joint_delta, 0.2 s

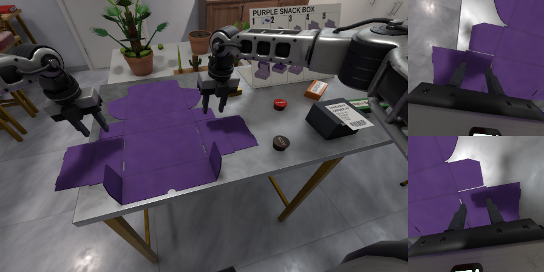R joints 90 32 -98 70 -85 76 -142, 560 -185 68, 5 10 -99, -1 -99 -10, 45. L joints 88 29 -96 67 -85 78 -144, 565 171 68, 4 -10 -99, -2 -99 10, 45. Torso joints 365. Base. Camera 117 -23 438, 66 -20 -73, -28 -96 0

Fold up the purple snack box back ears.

R462418506321505488404500 L466416503319499483404500 B500500500
